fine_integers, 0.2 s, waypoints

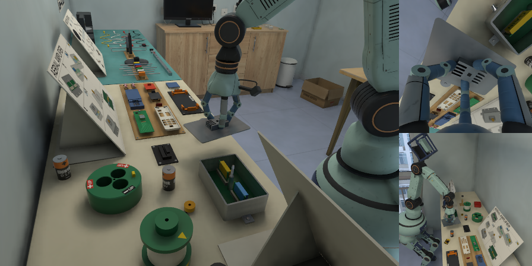R 363 -48 929, 1 0 -100, 83 56 1, 35, tips 0 -27 145, 22 11 146, -22 12 145. Base. Camera 401 634 1287, 2 -86 -51, -100 -6 6
36288,-4818,92883,14649,27696,48,3548,0,-2734,14512,2225,1110,14574,-2220,1153,14550,0,0,0

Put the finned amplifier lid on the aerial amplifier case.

35915,-2459,94683,10911,29375,64,2101,0,-1710,14143,393,290,13695,-330,351,13653,6,-11,-3
